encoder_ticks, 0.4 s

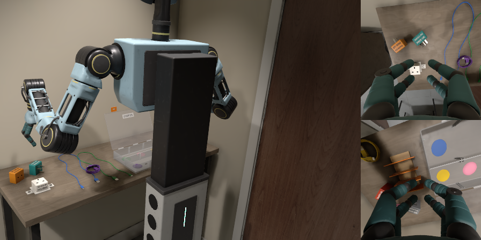R joints -9 37 -7 115 35 -97 -61, 355 -309 869, 0 0 -100, 17 99 0, 13, tips 19 -15 131, 19 15 131, -19 15 131, -19 -15 131. L joints -2 24 8 117 26 -115 94, 376 344 934, 0 0 -100, 0 -100 0, 26, tips 19 21 131, 19 -21 131, -19 -21 131, -19 21 131. Torso joints 810. Base. Camera -855 647 1465, 72 -61 -33, -62 -78 8
1942,2464,1974,3355,2446,942,1358,13,19,-15,131,19,15,131,-19,15,131,-19,-15,131,2022,2317,2144,3374,2348,736,3114,26,19,21,131,19,-21,131,-19,-21,131,-19,21,131,810,0,0,2048

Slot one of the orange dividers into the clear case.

1873,2410,2048,3364,2398,946,1551,13,19,-15,131,19,15,131,-19,15,131,-19,-15,131,2022,2317,2144,3373,2348,737,3114,26,19,22,131,19,-21,131,-19,-21,131,-19,21,131,810,0,0,2048
